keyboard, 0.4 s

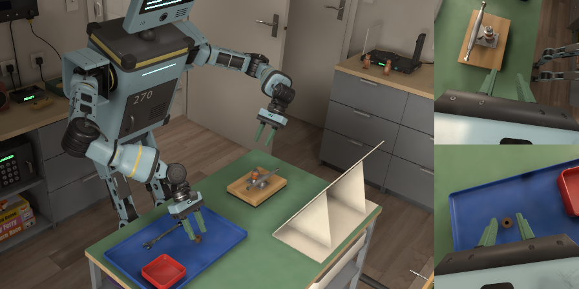R -19 1022 1165, 40 83 -38, -67 -1 -74, 40. L 222 930 1620, -38 82 -43, -75 0 66, 40. Base. Camera 1862, 2 51 86, 100 -4 0

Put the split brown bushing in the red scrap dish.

R> d1 f17 w1
